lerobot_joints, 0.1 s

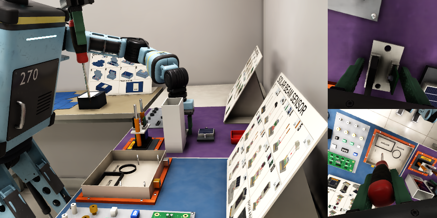R joints 132 50 -78 115 -64 108 -145, 384 -228 401, 2 1 -100, -57 82 0, 29. L joints 93 30 -96 80 77 -75 -37, 538 179 12, 1 2 -100, 100 0 1, 62. Torso joints 461. Base. Camera 723 -927 428, -21 94 -28, 98 19 -9
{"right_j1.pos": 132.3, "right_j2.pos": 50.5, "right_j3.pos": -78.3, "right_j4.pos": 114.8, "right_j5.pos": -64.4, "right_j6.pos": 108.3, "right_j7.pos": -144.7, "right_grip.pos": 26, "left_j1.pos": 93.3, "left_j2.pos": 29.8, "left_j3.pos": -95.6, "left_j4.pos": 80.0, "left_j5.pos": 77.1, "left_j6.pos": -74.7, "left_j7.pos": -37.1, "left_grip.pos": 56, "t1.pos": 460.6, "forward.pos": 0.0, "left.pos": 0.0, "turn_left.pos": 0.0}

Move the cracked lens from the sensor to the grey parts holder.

{"right_j1.pos": 132.3, "right_j2.pos": 50.4, "right_j3.pos": -78.3, "right_j4.pos": 114.8, "right_j5.pos": -64.4, "right_j6.pos": 108.3, "right_j7.pos": -144.7, "right_grip.pos": 0, "left_j1.pos": 93.3, "left_j2.pos": 29.9, "left_j3.pos": -95.6, "left_j4.pos": 80.0, "left_j5.pos": 77.1, "left_j6.pos": -74.7, "left_j7.pos": -37.1, "left_grip.pos": 56, "t1.pos": 460.6, "forward.pos": 0.0, "left.pos": 0.0, "turn_left.pos": 0.0}
